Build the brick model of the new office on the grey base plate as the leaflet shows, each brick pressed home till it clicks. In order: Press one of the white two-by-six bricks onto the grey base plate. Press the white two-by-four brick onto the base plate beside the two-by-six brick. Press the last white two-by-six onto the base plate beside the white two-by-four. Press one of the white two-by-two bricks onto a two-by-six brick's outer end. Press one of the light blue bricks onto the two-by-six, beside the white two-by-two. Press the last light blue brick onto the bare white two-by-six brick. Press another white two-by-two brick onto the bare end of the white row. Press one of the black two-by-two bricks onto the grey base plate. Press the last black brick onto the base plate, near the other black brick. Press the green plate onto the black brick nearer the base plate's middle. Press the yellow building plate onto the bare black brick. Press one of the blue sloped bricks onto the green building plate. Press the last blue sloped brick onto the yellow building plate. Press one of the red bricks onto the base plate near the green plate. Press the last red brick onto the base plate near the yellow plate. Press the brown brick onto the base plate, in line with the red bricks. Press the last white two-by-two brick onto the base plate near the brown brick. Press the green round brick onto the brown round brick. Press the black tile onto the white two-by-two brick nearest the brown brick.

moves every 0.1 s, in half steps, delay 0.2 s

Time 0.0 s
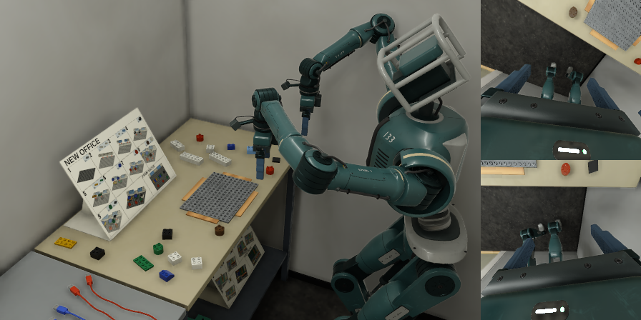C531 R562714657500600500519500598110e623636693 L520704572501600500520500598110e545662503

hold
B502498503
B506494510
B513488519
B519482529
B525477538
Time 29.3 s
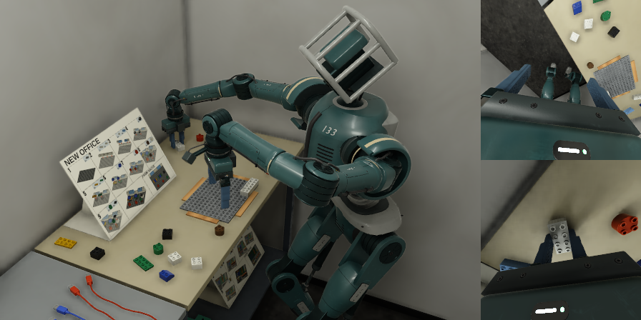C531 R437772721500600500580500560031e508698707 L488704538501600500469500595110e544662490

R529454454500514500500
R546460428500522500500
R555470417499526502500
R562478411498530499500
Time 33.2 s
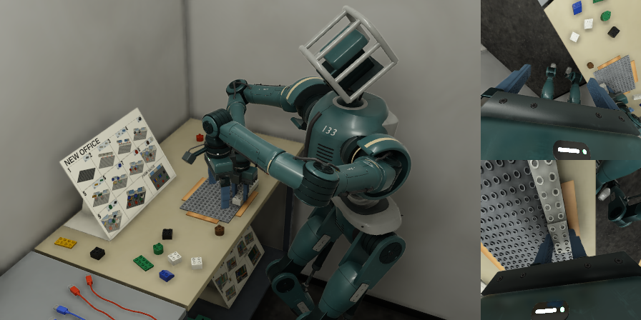C531 R504769626500600500591500458031e502701700 L488704538501600500469500595110e544662490

R501502498
R501502498500500500510
hold
R500502500
hold
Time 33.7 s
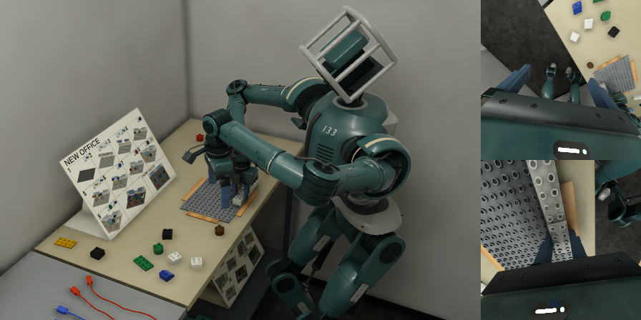C531 R504770626500600500591500458036e502701700 L488704538501600500469500595110e544662490

R500496500
R500478500
R498464499
R498474499
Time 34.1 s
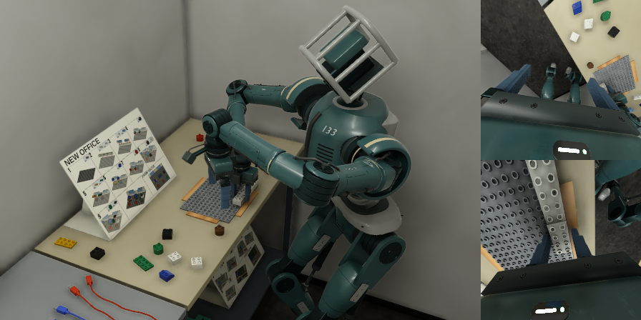C531 R504769626500600500591500458041e502701700 L488704538501600500469500595110e544662490

R500490500
hold
R500500500500500500472
hold
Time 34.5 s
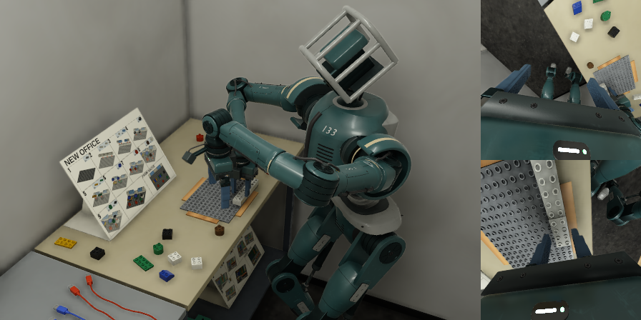C531 R504764626500600500591500458041e502699700 L488704538501600500469500595110e544662490

hold
hold
hold
hold
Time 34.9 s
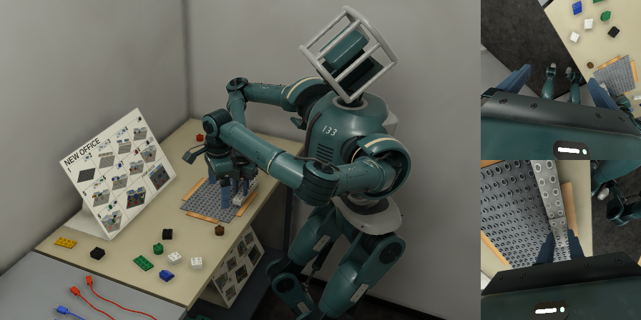C531 R504764626500600500591500458017e502699700 L488704538501600500469500595110e544662490

R500502500
R500508500
R500514500
R500516500
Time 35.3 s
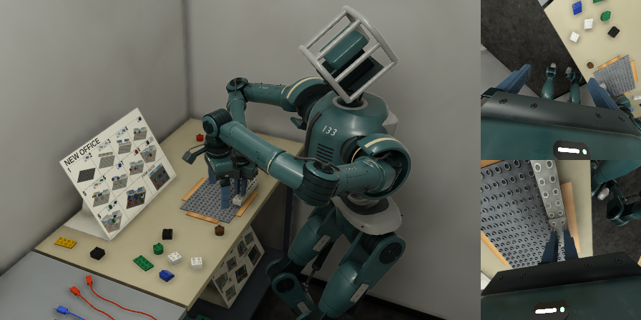C531 R504765626500600500591500458013e502700700 L488704538501600500469500595110e544662490

R500518500
R500524500
R500528500
R500528500
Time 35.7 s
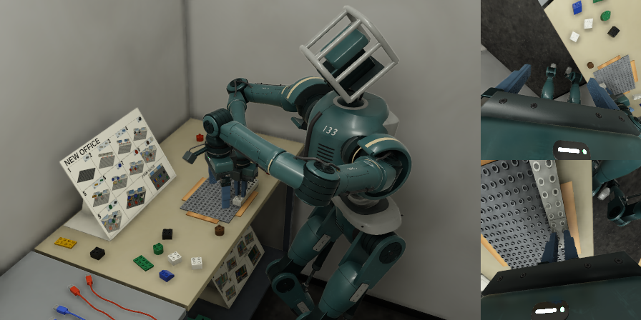C531 R504766626499600500591500458012e502700700 L488704538500600500469500595110e544662490

R499532502
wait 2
R500516500
R498500504
R495484515500494500500
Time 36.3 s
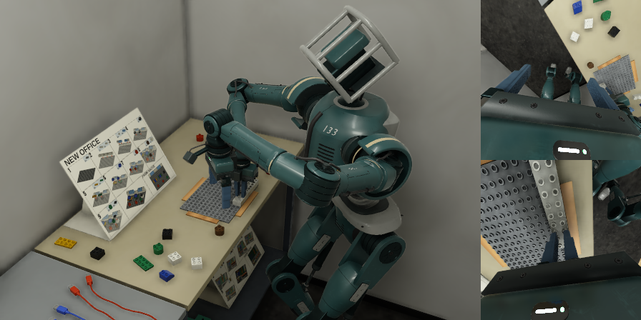C531 R504766626500600500591500458012e502700700 L489704538500600500469500595110e545662490

R492468529500484500500
R484464547500474500500
R479472563500466500533
R479482569500464500500
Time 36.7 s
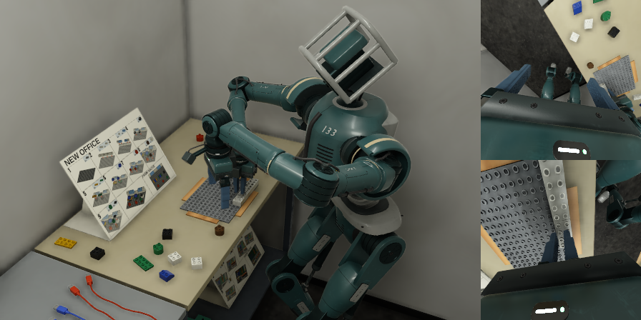C531 R502762630500600500594500466013e507696706 L488704538501600500469500595110e545662490

R478486571500462500500
R475490572500460500500
R478494571500462500500
R477496573500462500500
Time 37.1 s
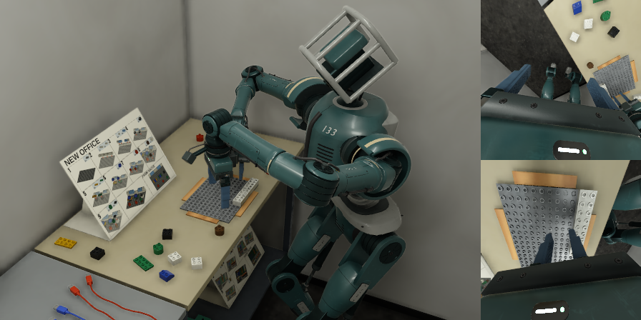C531 R498758646500600500600500493040e522691718 L488704538501600500469500595110e544662490

R477498573502460501500
R478500571502460501500
R479500574501460498500
R479502574500462500500
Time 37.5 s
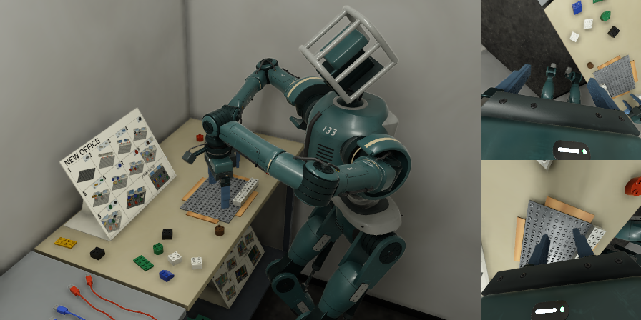C531 R493757661500600500597500522046e534687724 L488704538501600500469500595110e545662490

R478506571500462500500
R478508571502460501500e530498511
R479510569502460501500e527502507
R480514567500464500500
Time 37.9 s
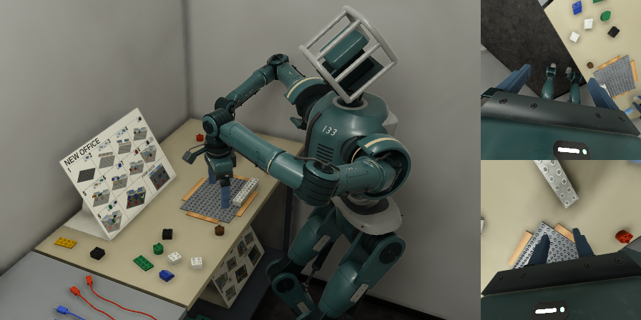C531 R488758677500600499587500550046e543685726 L488704538501600500469500595110e545662490

R484520563501466498500
R486524548503474499500
R491526531502484501500
R495516515
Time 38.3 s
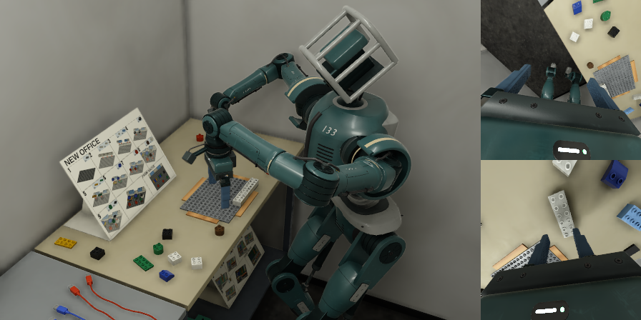C531 R484761692500600500571500571046e546684727 L488704538501600500469500595110e544662490

R500506504500498500500
R500500500
hold
R500502500
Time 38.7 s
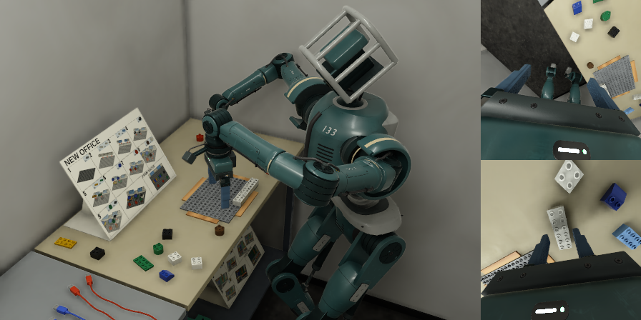C531 R483764695500600500567500574046e546684727 L488704538501600500469500595110e544662490

R500518500
R502534501500498500500
R502536501
R502528501
R502514501
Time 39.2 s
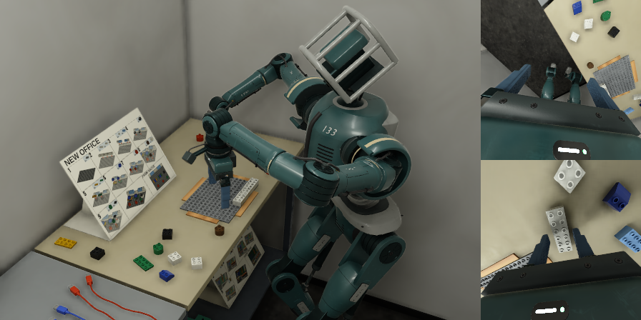C531 R483769695500600500566500575046e544685726 L488704538501600500469500595110e544662490

R500504500
hold
R500500500500500500460
R500500500500500500460
